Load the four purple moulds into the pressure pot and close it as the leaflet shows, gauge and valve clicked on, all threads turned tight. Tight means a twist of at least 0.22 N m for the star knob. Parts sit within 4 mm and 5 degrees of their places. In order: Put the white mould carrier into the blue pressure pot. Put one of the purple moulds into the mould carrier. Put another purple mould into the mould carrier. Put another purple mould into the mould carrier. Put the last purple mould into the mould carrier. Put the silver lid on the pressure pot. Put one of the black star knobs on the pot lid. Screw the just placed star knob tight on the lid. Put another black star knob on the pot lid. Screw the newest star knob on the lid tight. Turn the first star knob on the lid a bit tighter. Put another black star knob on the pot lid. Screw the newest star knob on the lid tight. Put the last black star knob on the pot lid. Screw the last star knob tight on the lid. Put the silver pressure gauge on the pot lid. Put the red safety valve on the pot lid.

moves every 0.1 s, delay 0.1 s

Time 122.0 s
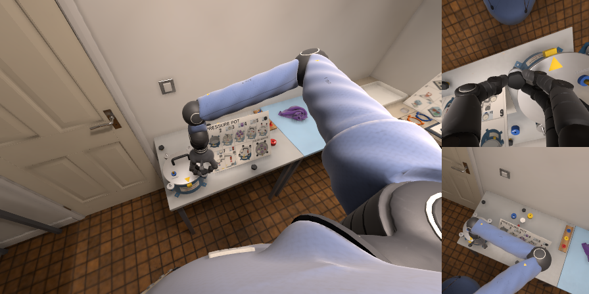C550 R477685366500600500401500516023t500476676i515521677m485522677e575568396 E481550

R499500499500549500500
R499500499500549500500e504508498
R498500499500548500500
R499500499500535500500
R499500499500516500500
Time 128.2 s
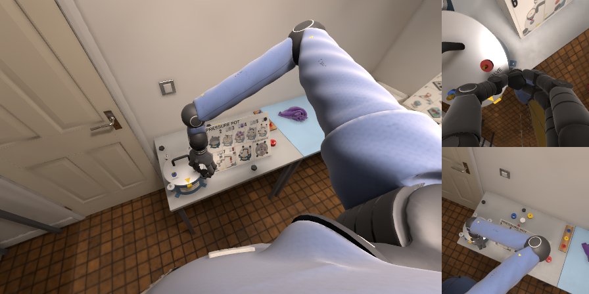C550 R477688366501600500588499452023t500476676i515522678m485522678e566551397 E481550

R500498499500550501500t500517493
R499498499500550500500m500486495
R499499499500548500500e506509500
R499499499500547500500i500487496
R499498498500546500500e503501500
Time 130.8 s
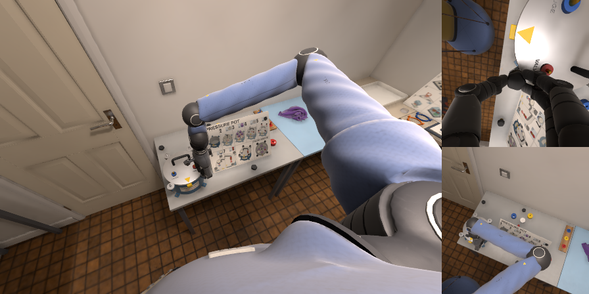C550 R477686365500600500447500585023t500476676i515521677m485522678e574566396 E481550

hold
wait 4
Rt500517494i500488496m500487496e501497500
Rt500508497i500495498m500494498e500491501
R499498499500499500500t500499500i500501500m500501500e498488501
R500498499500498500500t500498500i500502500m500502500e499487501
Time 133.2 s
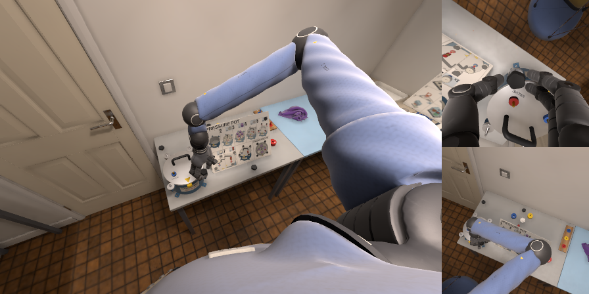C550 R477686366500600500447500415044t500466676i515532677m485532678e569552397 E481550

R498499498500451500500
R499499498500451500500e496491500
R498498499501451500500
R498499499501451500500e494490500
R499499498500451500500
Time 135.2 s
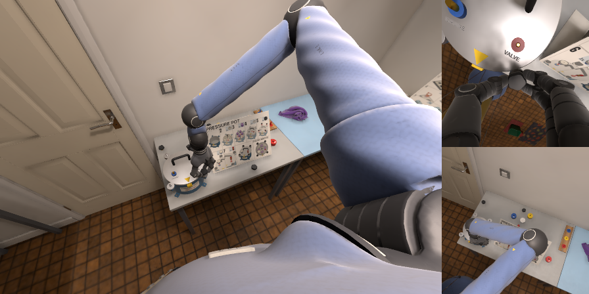C550 R477685365500600500568500573023t500477675i515522677m485522677e559537397 E481550

R499498500500542500500t500526488
R499498500500549500500t500526489i500480493e511512501
R499498500500550500500i500481493m500479493
R499498500500549500500e508511500
R500498500500549500500t500524490m500480493
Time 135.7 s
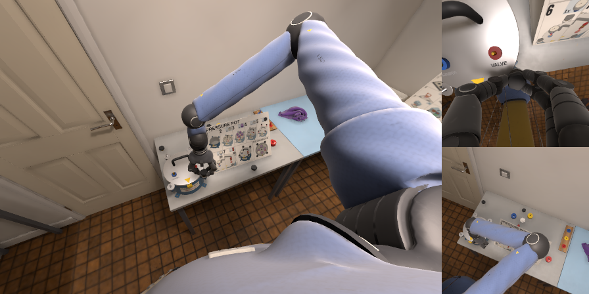C550 R476686366500600500600500498023t500477675i515522677m485522678e563544398 E481550

R500498499500549500500i500482493
R500498499500549500500t500523490i500483494m500481493e509511499
R500498499500549500500m500482493
R500498499500550500500t500522491
R500498499500550500500e508510500
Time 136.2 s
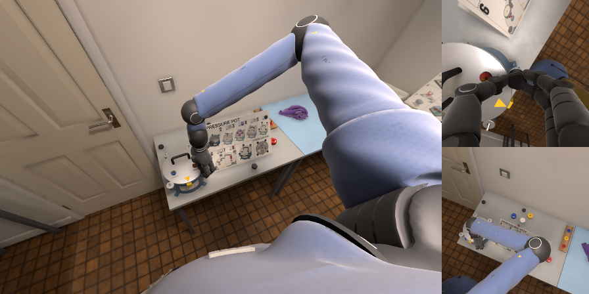C550 R477683366500600500560500420023t500477676i515522677m485522678e567547397 E481550

R500498499500549500500
R500499498500549500500i500484494m500483494
R500498498500549500500t500521491
R500498498500547500500
R499498498500546500500e499495500
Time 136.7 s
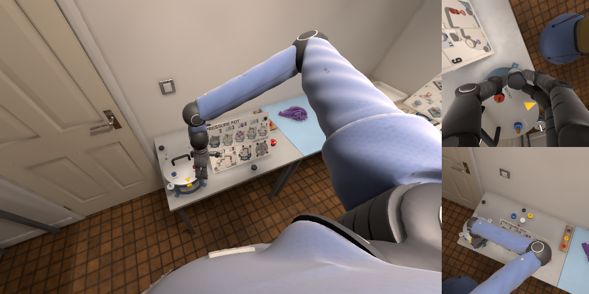C550 R477686366500600500484500401023t500477676i515522677m485522678e570555397 E481550

R499498498500547500500
R499498498500548500500
R499498498500549500500e507510499
R499498498500549500500
R499498498500549500500e506509499
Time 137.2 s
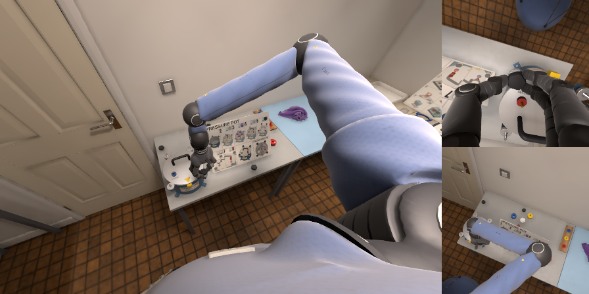C550 R477686366500600500410500457023t500477676i515522677m485522678e571557397 E481550

R499498498500549500500
R498498498500549500500e506509499
R498498498500550500500
R498498499500550500500e507509499
R498498499500549501500
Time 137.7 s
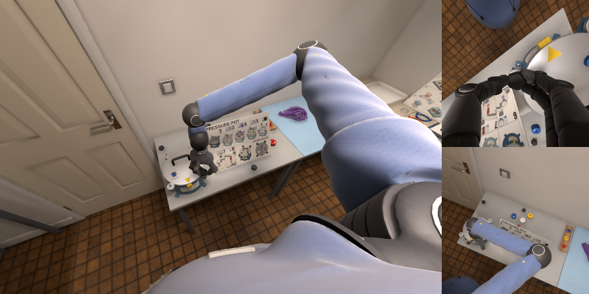C550 R477686365500600500410500544023t500476676i515522677m485522678e572562396 E481550

R498498499500549501500e507509498
R498498499500540500500
R498498499500522500500
hold
R499498500
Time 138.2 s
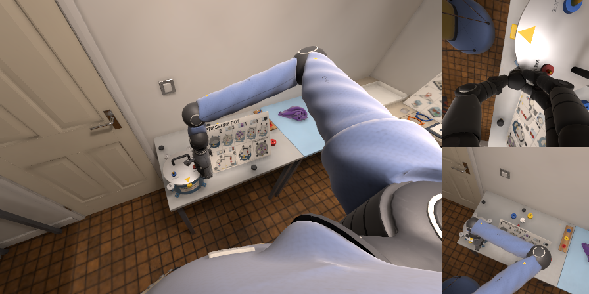C550 R477686365500600500447500585023t500476676i515522677m485522678e573565396 E481550

hold
R499499499500500500500
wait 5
R499499499500500500500
hold
Rt500516494i500488496m500487496
Rt500506498i500496499m500496499e500496500
R499498499t500499500i500501500m500501500e500490501
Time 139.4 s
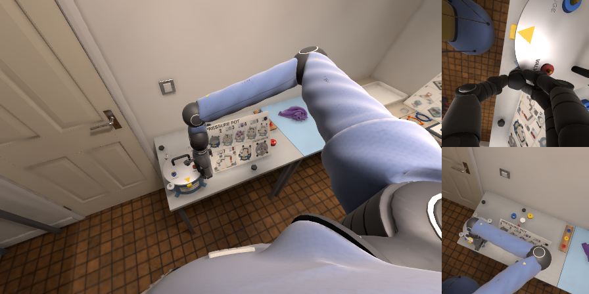C550 R477686365500600500447500585023t500476676i515522677m485522678e574565396 E481550

R499498499500499500500t500498500i500502500m500502500e498488501
R499499499500497500500t500497500i500503500m500503500e499489501
R499499499500495500500t500497500i500504500m500504500e501491501
R500498499500490500500t500492500i500508500m500509500
R500499499500476500500t500492500m500507500
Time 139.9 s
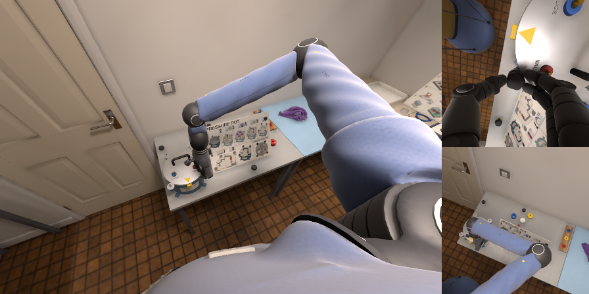C550 R477686366500600500443500582033t500471676i515526678m485526678e572559397 E481550

R500499499501461500500t500496500
R500499499501453500500e497491500
R499498499500451500500
R499498500500451500500
R500499499500451500500
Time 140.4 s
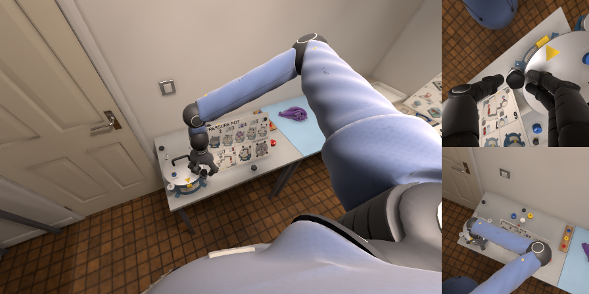C550 R477687366500600500401500512044t500466676i515532677m485532678e570556397 E481550

R500499499501451500500e497489501
R500499499501453500500e499497501
R499498500501454500500
R499498500500454500500
R499499499500453499500
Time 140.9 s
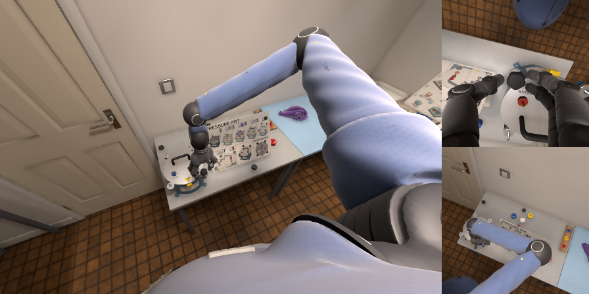C550 R477685366500600500427500432044t500466676i515532677m485532678e569552397 E481550

R498499498500452499500e493491501
R498498499501451500500
R498498500501451500500e497488500
R499500498500451500500
R499498499500451500500e497488500
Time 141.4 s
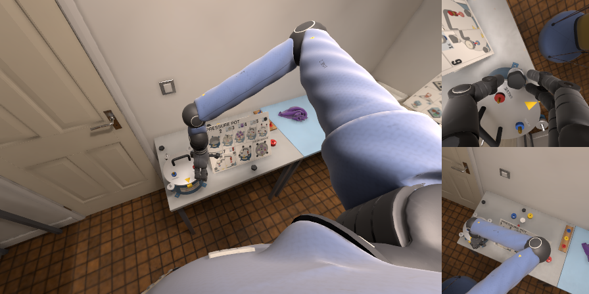C550 R477685366500600500507500400044t500466676i515532677m485532678e566546398 E481550

R499497499501451500500
R499499498501452500500
R499500497500452500500e495492499
R498498498500451500500
R499498498500451500500
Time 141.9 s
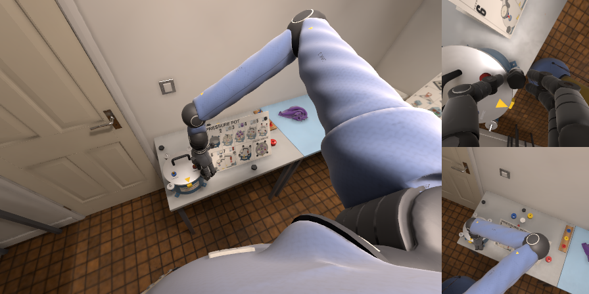C550 R476685366500600500577500436044t500466676i515532677m485532678e563541398 E481550

R499498498500451500500e496488500
R500499498500451500500
R499499498501451500500
R500500497501451500500e494490499
R500498498500452500500t500507500i500493500m500492500
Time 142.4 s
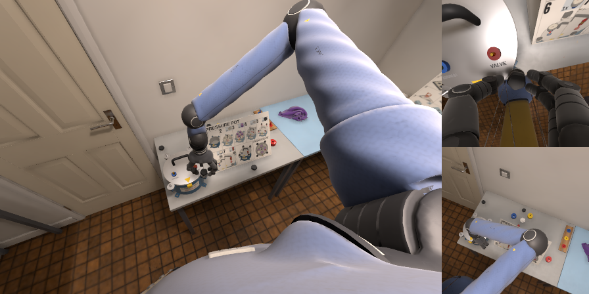C550 R476686365500600500595500530044t500466676i515532677m485532678e557535397 E481550

R500498499500452500500t500511500i500489500m500489500
R500499499500457500500t500504500i500498500m500497500
R499499498500475500500t500508498i500494499m500493498
R499499499500493500500t500518493i500487496m500486495e507507501
R499499499500502500500t500527488i500478492m500478492e510514501
